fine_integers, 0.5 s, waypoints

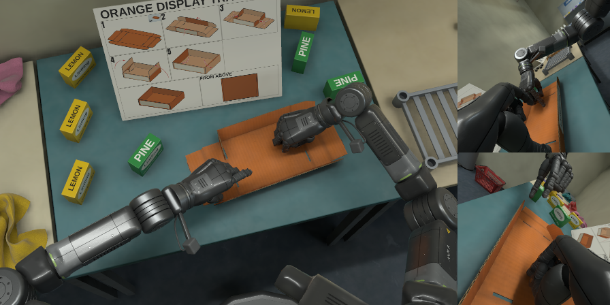R 530 -137 794, 1 20 -98, -8 98 19, 0, tips 21 44 80, 17 50 125, 6 44 75, -10 41 66, -23 39 60. L 440 18 867, 20 -46 -87, -33 80 -50, 51, tips 15 -2 125, 15 -92 126, 6 -44 74, -10 -40 66, -21 -39 60. Base. Camera 104 102 1939, 36 -8 -93, -20 -98 1
53028,-13651,79379,-1228,31091,3058,0,2105,4415,8016,1679,5007,12509,612,4359,7452,-1025,4062,6598,-2259,3917,6022,43952,1784,86694,-5652,28801,-7689,5073,1475,-216,12488,1483,-9214,12563,611,-4365,7398,-971,-4046,6571,-2127,-3909,5953,0,0,0

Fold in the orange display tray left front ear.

52575,-13638,77241,-1270,31307,2707,0,2103,4426,8006,1317,6190,12676,615,4338,7478,-1027,4062,6588,-2253,3919,6013,45373,2027,83202,-5000,29101,-7735,5069,1460,-222,12491,1491,-9254,12588,610,-4370,7447,-1054,-4058,6580,-2081,-3836,5961,-5,2,1
